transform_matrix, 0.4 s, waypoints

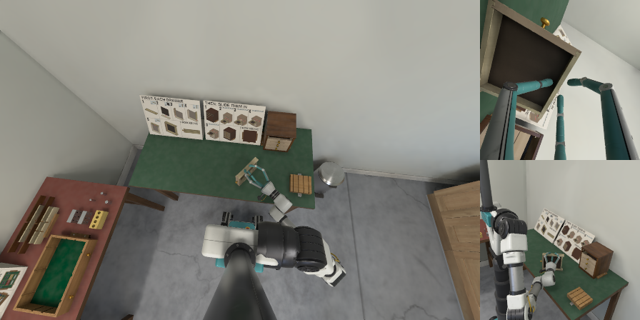R 416 -2 161, 64 77 0, 2 -2 100, 36, tips 0 -25 199, 21 13 199, -21 13 199. Base. Camera 32 -1 1181, 40 5 -92, 12 -99 0
matrix: -0.772 0.018 0.635 0.416 0.635 -0.018 0.772 -0.002 0.025 1.000 0.002 0.161; gripper: 0.036; thumb: 0.000 -0.025 0.199; index: 0.021 0.013 0.199; middle: -0.021 0.013 0.199
base: 0.000 0.000 0.000

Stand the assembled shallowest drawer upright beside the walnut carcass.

matrix: -0.773 -0.023 0.634 0.387 0.635 -0.007 0.773 -0.035 -0.013 1.000 0.020 0.163; index: 0.020 0.013 0.199; middle: -0.020 0.013 0.199
